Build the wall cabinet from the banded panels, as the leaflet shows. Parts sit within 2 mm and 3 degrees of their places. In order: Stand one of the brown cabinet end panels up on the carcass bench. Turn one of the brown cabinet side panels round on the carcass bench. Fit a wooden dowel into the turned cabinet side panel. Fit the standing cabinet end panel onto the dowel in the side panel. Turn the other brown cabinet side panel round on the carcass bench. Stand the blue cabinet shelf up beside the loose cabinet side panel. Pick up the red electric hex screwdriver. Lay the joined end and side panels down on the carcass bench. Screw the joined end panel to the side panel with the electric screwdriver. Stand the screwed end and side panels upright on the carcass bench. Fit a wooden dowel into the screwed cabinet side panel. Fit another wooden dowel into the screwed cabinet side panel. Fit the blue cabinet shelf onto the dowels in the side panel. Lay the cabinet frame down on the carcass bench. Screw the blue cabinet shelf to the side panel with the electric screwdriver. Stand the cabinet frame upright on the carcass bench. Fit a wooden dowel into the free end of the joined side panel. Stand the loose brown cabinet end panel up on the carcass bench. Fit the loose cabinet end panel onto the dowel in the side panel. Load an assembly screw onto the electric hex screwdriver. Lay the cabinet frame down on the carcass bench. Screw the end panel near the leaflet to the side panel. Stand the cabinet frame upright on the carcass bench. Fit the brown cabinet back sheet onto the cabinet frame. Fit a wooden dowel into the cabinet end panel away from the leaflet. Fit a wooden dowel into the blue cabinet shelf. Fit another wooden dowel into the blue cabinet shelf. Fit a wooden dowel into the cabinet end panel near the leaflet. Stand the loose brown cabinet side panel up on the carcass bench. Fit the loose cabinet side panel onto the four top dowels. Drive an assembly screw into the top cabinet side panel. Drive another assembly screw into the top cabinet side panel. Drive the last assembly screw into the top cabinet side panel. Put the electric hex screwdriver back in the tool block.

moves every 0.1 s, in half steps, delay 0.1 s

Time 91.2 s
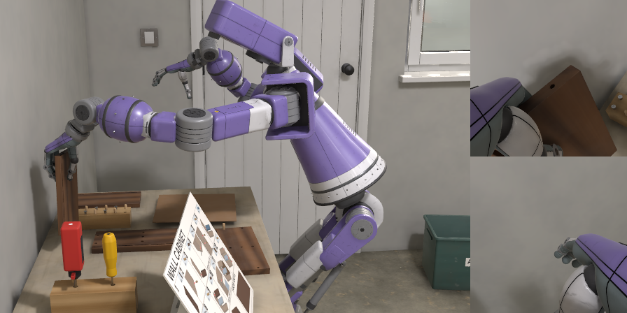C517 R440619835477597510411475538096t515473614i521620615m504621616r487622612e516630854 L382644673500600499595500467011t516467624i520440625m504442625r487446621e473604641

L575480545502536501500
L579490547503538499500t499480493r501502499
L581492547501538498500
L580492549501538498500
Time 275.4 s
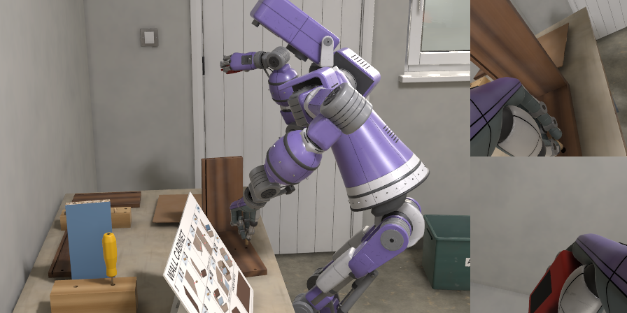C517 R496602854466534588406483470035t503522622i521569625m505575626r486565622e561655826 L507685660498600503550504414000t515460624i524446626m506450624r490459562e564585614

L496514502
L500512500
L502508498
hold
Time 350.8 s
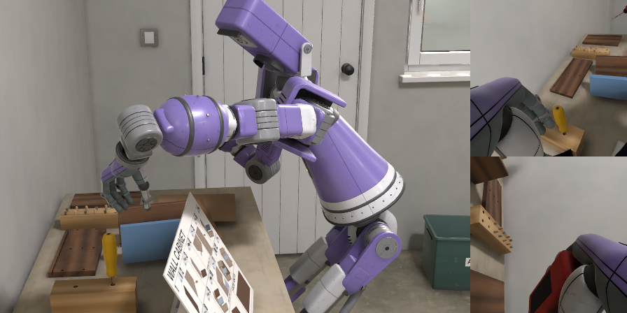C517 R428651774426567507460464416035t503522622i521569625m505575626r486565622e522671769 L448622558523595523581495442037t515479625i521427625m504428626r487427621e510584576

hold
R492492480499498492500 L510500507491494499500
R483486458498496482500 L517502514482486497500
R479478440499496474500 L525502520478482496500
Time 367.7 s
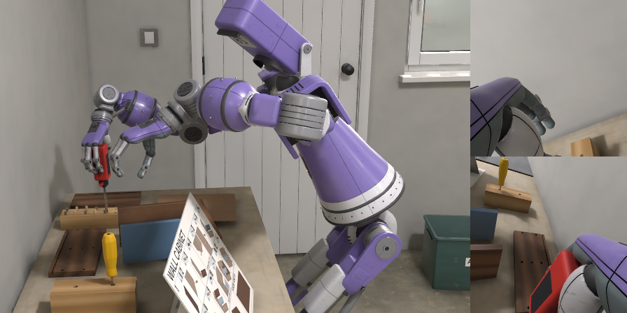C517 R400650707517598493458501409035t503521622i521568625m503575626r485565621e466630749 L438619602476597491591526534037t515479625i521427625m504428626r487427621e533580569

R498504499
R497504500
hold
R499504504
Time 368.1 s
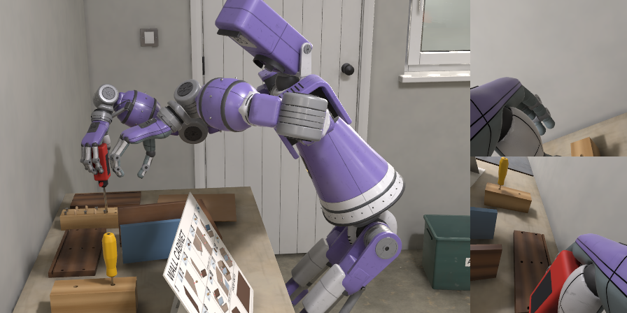C517 R400650707517598494458501409035t503521622i521568625m503575626r485565621e465629749 L438619602476597491591526534037t515479625i521427625m504428626r487427621e533580569

R501504506
R504504505
hold
R504504501
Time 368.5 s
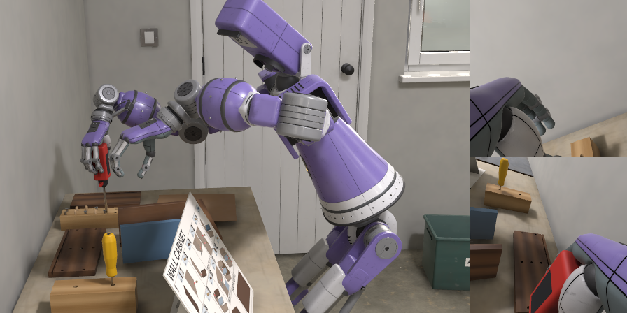C517 R400650708517598493458501409035t503522622i521568625m503575626r485565621e466630749 L438619602476597491591526534037t515479625i521427625m504428626r487427621e533580569

R503504500
hold
R498504499
hold
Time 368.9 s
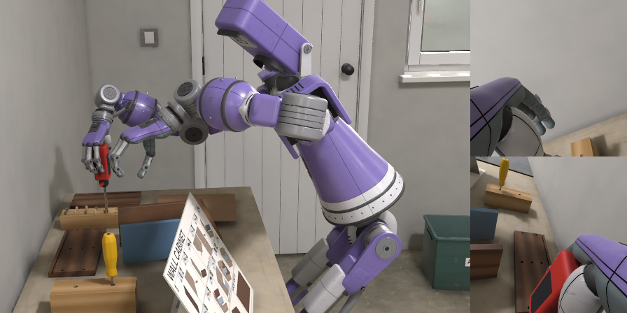C517 R401650708517598493458501409035t503522622i521568625m503575626r485565621e466630750 L438619602476597491591526534037t515479625i521427625m504428626r487427621e533580569

hold
R499504502
hold
hold
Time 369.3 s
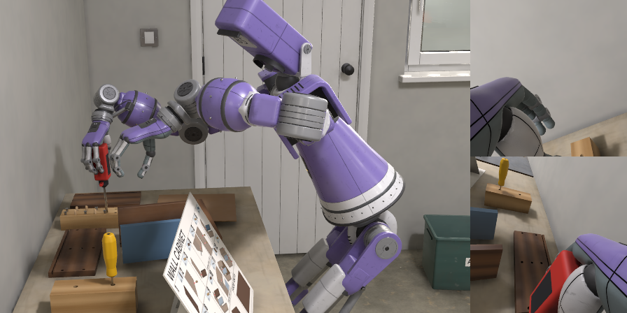C517 R400650707517598493458501409035t503522622i521568625m503575626r485565621e466630749 L438619602476597491591526534037t515479625i521427625m504428626r487427621e533580569

hold
hold
hold
hold
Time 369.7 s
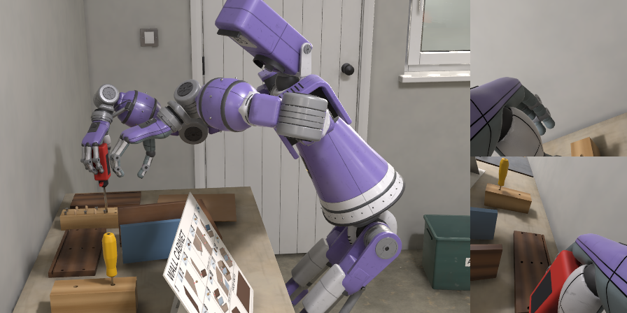C517 R400650707517598493458501409035t503522622i521568625m503575626r485565621e466630749 L438619602476597491591526534037t515479625i521427625m504428626r487427621e533580569

hold
hold
hold
hold
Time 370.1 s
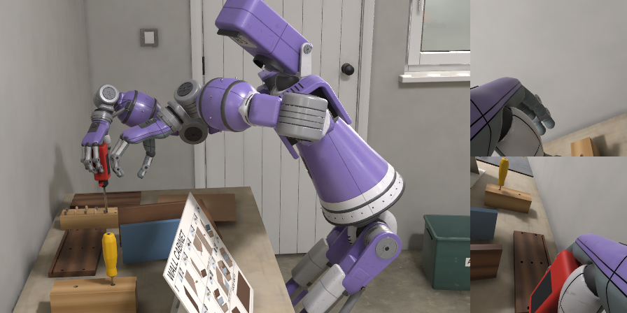C517 R400650707517598493458501409035t503522622i521568625m503575626r485565621e466630749 L438619602476597491591526534037t515479625i521427625m504428626r487427621e533580569

hold
hold
R500498500503500500500
R502492501504500501500
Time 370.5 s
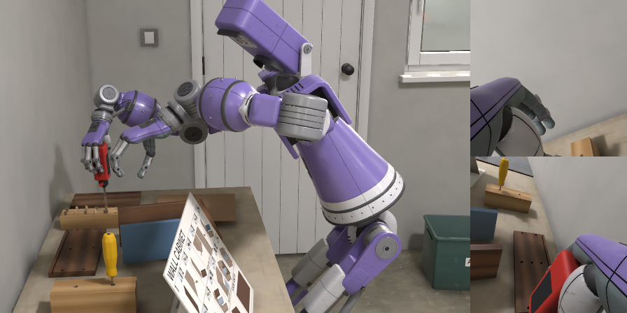C517 R400650707517598493458501409035t503522622i521568625m503575626r485565621e466630749 L438619602476597491591526534037t515479625i521427625m504428626r487427621e533580569

R500482500
R500474500
R500472500
R500472500
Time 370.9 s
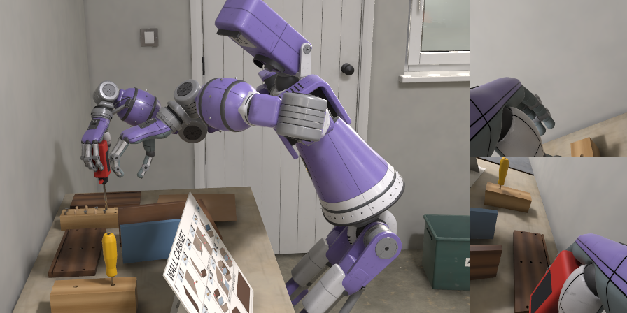C517 R400648708517598495458502409035t503522622i521568625m503575626r485565621e465628749 L438619602476597491591526534037t515479625i521427625m504428626r487427621e533580569

R500472500
R500472500
R500472500
R501474498
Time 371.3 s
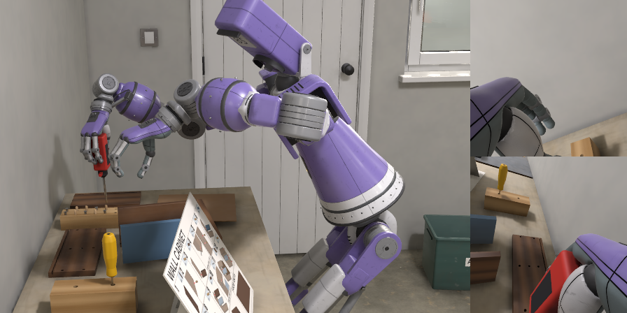C517 R400642708517598495458502409035t503522622i521568625m503575626r485565621e464625749 L438619602476597491591526534037t515479625i521427625m504428626r487427621e533580569

R501470498
R500468500
R500480500
hold
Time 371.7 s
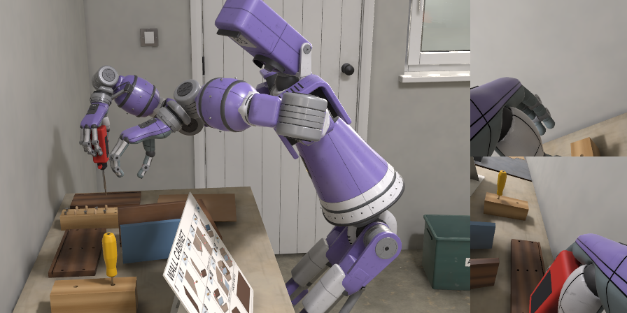C517 R400636707517598495458502409035t503522622i521568625m503575626r485565621e463621748 L438619602476597491591526534037t515479625i521427625m504428626r487427621e533580569

hold
R503516502498500503500
R508532506495500506500
R510538507495500506500
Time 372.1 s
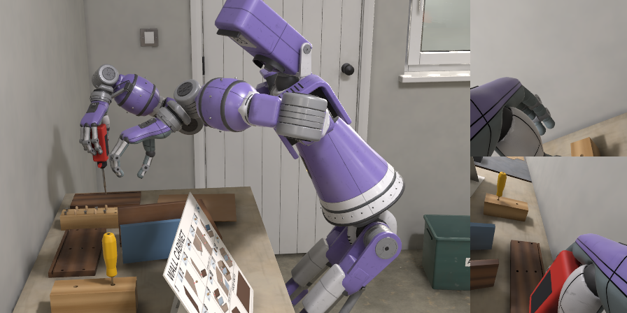C517 R401636707516599494458501409035t503522622i521568625m503575626r485565621e463623749 L438619602476597491591526534037t515479625i521427625m504428626r487427621e533580569

R506530505495500506500
R503518502
hold
hold
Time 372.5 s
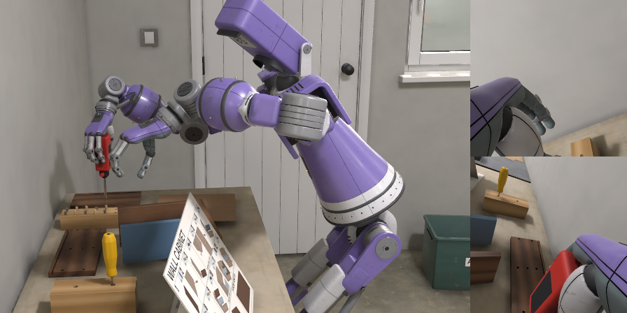C517 R402644709512599491458497409035t503522622i521568625m503575626r485565621e466631751 L438619602476597491591526534037t515479625i521427625m504428626r487427621e533580569

R496506495498500499500
R493514493
R495518494
R496516495
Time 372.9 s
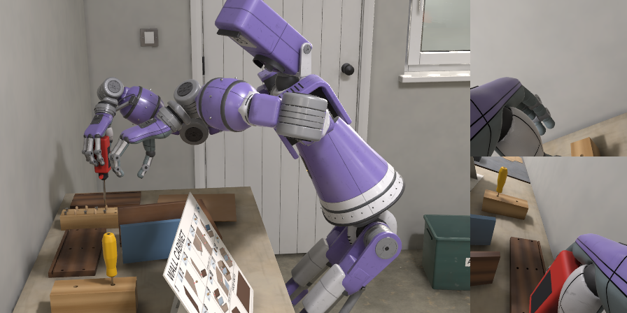C517 R401645708512599490458496409035t503522622i521568625m503575626r485565621e466631751 L438619602476597491591526534037t515479625i521427625m504428626r487427621e533580569

R498512496
R500510500
R502510501
R500512500t509548478m501480493r501497499
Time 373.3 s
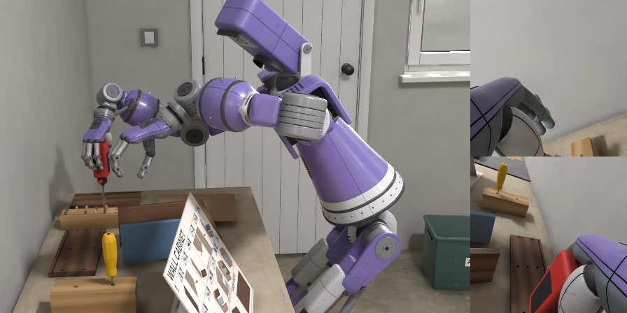C517 R400648707512599490458496409035t503521622i521568625m503575626r485565621e467632750 L438619602476597491591526534037t515479625i521427625m504428626r487427621e533580569

R500510497
R500512497
R500512497
hold
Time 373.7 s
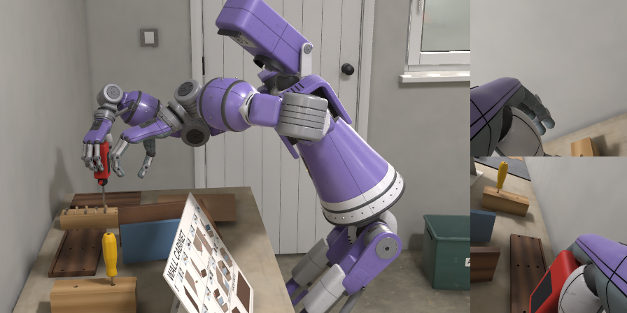C517 R401649707512599491458496409035t503521622i521568625m504574626r485565621e467632750 L438619602476597491591526534037t515479625i521427625m504428626r487427621e533580569

R497512500
R496512502
hold
R498512503
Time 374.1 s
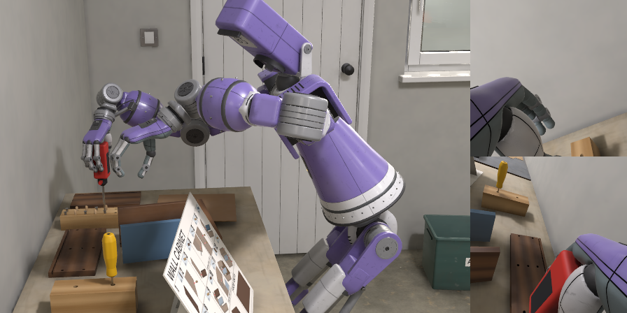C517 R400649707512599491458497409035t503521622i521568625m504574626r485565621e467632750 L438619602476597491591526534037t515479625i521427625m504428626r487427621e533580569

R499512504
R502512504r501496499
R503512502
R504512501
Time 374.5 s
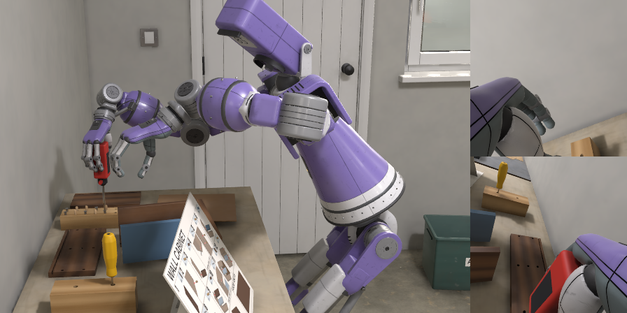C517 R400649707512599490459496409035t503521622i521568625m504574626r485565621e467632750 L438619602476597491591526534037t515479625i521427625m504428626r487427621e533580569

R503512500
R500512497
R498512499
R497512500
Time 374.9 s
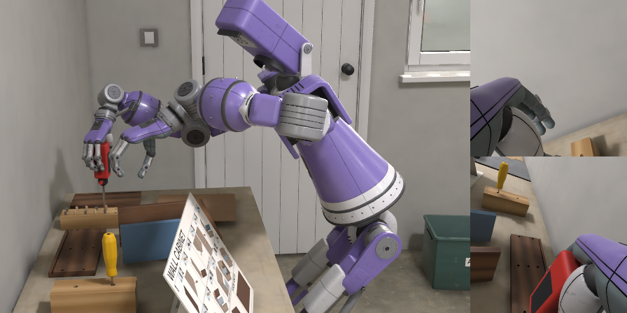C517 R401649707511599490459496409035t502521622i521568625m504574626r485565621e467633751 L438619602476597491591526534037t515479625i521427625m504428626r487427621e533580569

R497512500500502497500
hold
hold
hold
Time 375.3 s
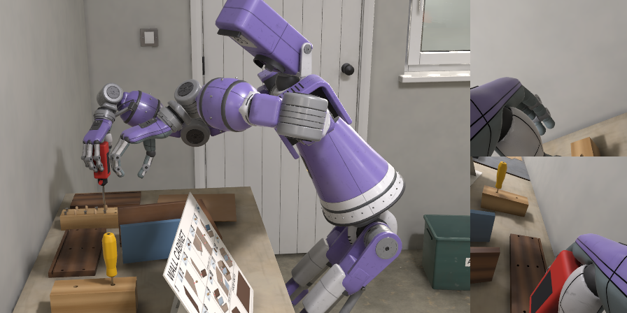C517 R401649707512599490458496409035t502521622i521568625m504574626r485565621e467632750 L438619602476597491591526534037t515479625i521427625m504428626r487427621e533580569

hold
hold
hold
hold
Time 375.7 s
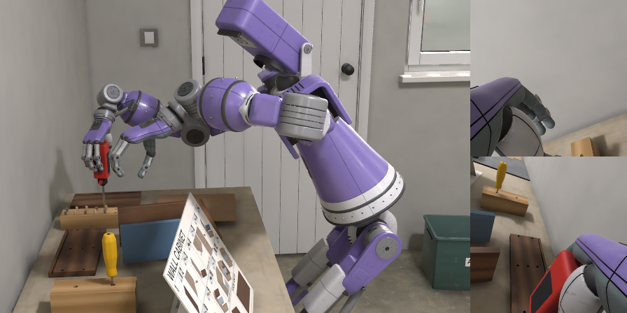C517 R401649707512599491458496409035t502521622i521568625m504574626r485565621e467632750 L438619602476597491591526534037t515479625i521427625m504428626r487427621e533580569

hold
hold
hold
hold
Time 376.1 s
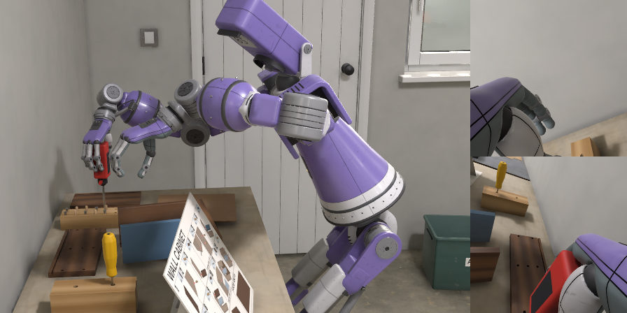C517 R401649707512599491458496409035t502521622i521568625m504574626r485565621e467632750 L438619602476597491591526534037t515479625i521427625m504428626r487427621e533580569

hold
R500508500
R500500500
R500492500498500499500
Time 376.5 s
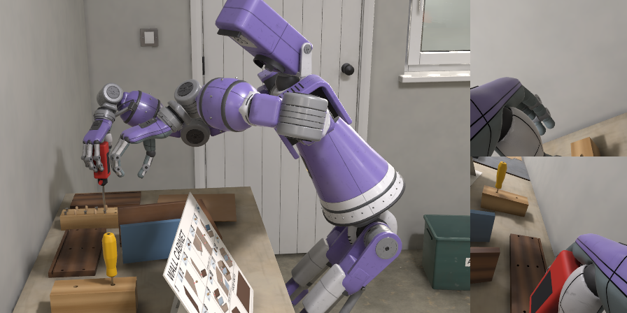C517 R401649707512599491458497409035t502521622i521568625m504574626r485565621e467632750 L438619602476597491591526534037t515479625i521427625m504428626r487427621e533580569

R500482500r502497500
R500472500
R500470500
R500472500t510548478r501500500
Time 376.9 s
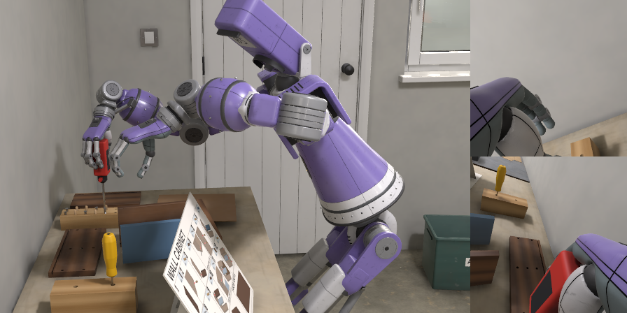C517 R401646707513599490458496409035t502522622i521568625m504575626r485565622e466631750 L438619602476597491591526534037t515479625i521427625m504428626r487427621e533580569

R500474500
R500474500
R500472500r501497499
R500468500
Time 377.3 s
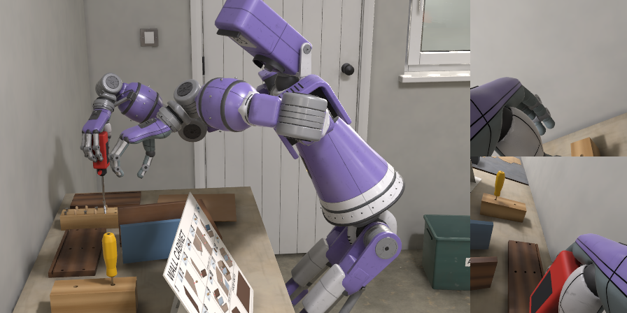C517 R400640707513599490458496409035t502522622i521568625m504575626r485566622e465627750 L438619602476597491591526534037t515479625i521427625m504428626r487427621e533580569

R500470500
R500480500
hold
hold
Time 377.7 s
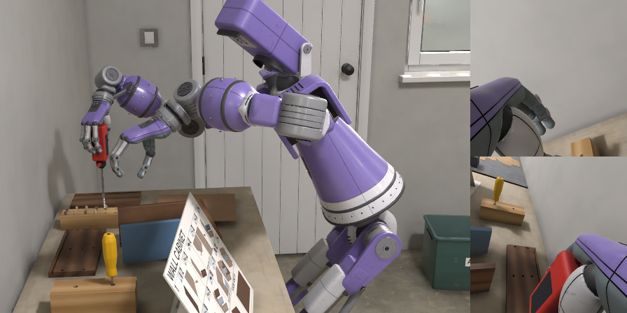C517 R400635707513599490458496409035t502522622i521568625m504575626r485566621e464624750 L438619602476597491591526534037t515479625i521427625m504428626r487427621e533580569

Rr501496499
R500496500 L502500497t500502500i500498500m500498500r500497500
R497480498504498505500 L515500486502504497500i500497500m500497500
R491460496506496512500 L529498474503508492500t500502500
R487440493510494517500 L548498458504514491500
